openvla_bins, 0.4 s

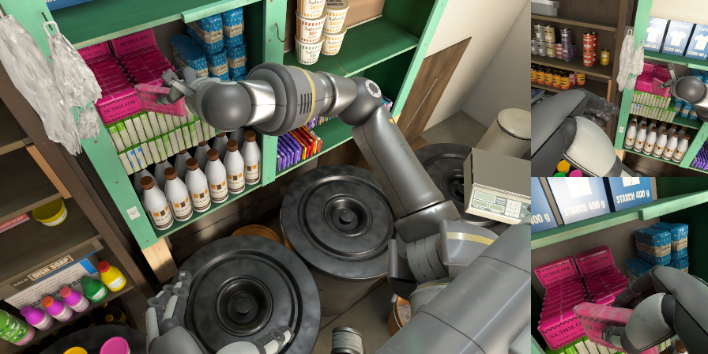R -191 -155 661, -81 20 55, 16 -82 55, 13, tips 12 25 104, 17 51 105, 4 51 105, -11 50 102, -23 48 91. L -30 113 303, 27 -14 95, 91 37 -21, 81, tips 13 10 103, 18 -89 104, 3 -89 105, -11 -90 102, -24 -88 86. Camera 1772, 2 -61 -79

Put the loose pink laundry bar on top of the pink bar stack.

126 123 126 129 129 128 0 129 130 126 128 127 128 128 127 128 128 128 128 128 128 128 128 128 128 128 128 128 255 128 128 128 128 128 128 128 128 128 128 128 128 128 128 128
